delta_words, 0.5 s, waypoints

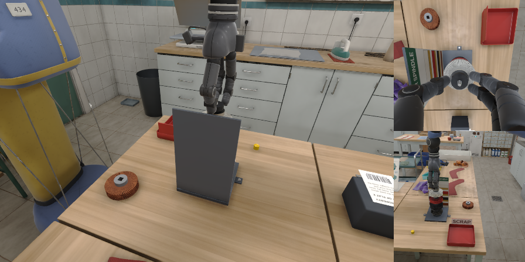R 51 210 462, -1 100 0, 41 0 91, 40, tips 0 -32 176, 15 31 178, -15 31 178. Camera 460, 1 54 84, 100 -1 0

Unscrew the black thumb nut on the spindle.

R left 1 away 1 cw 55 open 1t500500500i500500500m500500500
